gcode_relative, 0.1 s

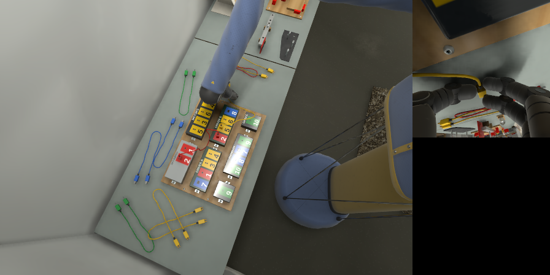R 716 -346 861, -15 -56 -82, 82 -54 22, 8, tips 0 -18 158, 15 11 159, -15 13 157. Base. Camera 674 315 2005, 9 -31 -95, -99 -14 -5

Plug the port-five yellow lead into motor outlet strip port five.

G91 G1 X0.0 Y-0.5 Z0.6 A0.0 B0.0 C0.0 S0.0
